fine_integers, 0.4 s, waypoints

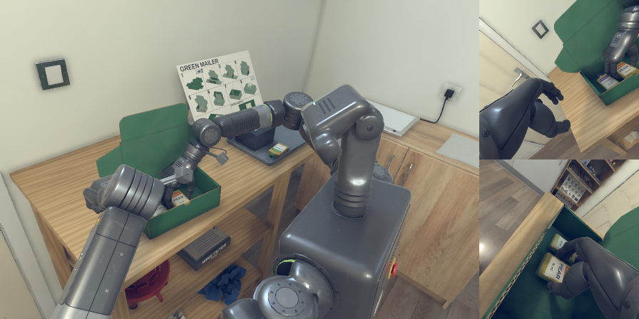R 507 7 883, 0 0 -100, 22 98 0, 46, tips 15 14 124, 24 75 125, 7 75 125, -10 42 56, -22 42 51. L 441 242 1041, 21 -5 -98, -94 25 -21, 42, tips 15 -19 125, 23 -75 125, 6 -75 125, -10 -40 66, -22 -39 60. Base. Camera -9 509 1531, 44 -70 -56, -81 -58 9
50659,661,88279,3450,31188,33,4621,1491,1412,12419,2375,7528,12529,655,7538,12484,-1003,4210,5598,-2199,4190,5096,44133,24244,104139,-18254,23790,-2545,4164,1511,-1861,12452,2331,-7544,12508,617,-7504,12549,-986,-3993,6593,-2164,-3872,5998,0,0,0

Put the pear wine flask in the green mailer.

50749,1011,87821,3461,31190,3,3127,1673,4097,11830,2237,6085,12238,600,6192,12094,-1050,4159,5659,-2163,4191,5083,44125,24237,104079,-18251,23788,-2539,4162,1510,-1935,12463,2328,-7549,12506,614,-7510,12546,-990,-3985,6595,-2142,-3871,5998,-11,15,-2
